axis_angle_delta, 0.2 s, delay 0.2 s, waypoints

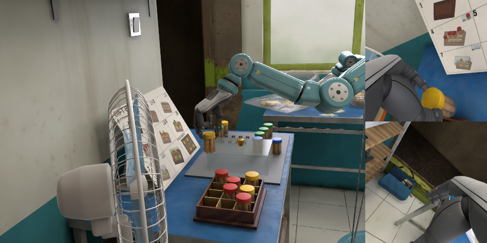R 316 -332 869, -6 0 -100, 100 0 -6, 96, tips 15 -12 123, 21 106 124, 4 106 125. L 595 558 962, 1 0 -100, -69 -72 -1, 21, tips 15 -20 124, 15 -69 125, 7 -43 65. Base. Camera 222 1514 1300, 41 -87 -28, -91 -41 -6

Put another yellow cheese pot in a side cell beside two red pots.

right rotation: -0.14 -0.99 0.04 0.3
left position: -4.8 6.7 -2.7; rotation: 0.16 0.06 0.99 0.6; gripper: 0.7; thumb: 0.1 -1.1 -0.2; index: 0.1 1.0 -0.2; middle: 0.0 -0.2 -0.3
base: 0.0 0.1 0.0
